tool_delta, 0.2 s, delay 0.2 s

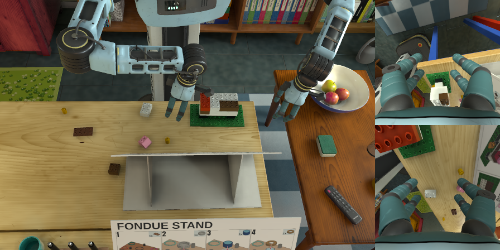R -4 886 677, -20 98 5, -21 0 -98, 73, tips 19 -45 131, 19 45 131, -19 44 131, -19 -44 131. L 351 920 696, -20 98 4, -20 0 -98, 55, tips 18 35 131, 19 -36 131, -19 -36 131, -19 35 131. Base. Camera 1001, 3 83 56, 100 -4 0

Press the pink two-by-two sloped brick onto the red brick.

R422572557507500536477t500513500i500488500m500488500r500512500 L500500500500500500501t500500500i500500500r500500500
